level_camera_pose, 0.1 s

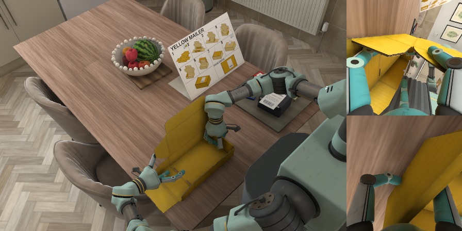R 97 1116 785, 5 99 -12, -75 -4 -66, 7, tips 0 -15 130, 9 7 129, -7 6 132. L -107 1053 646, 72 25 65, -34 -69 64, 113, tips 0 64 147, 56 -33 147, -56 -32 147. Base. Camera 1127, -7 75 66, 100 9 0
R524779446505599488425496434007t500500500i500500500m500500500 L473763411572525565466431564113t500500500i500500500m500500500 B500500500

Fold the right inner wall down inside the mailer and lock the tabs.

R524779446504599488426495433000t500513493i497491496m514487483 L473764411572527564463436568132t500497500i525481488
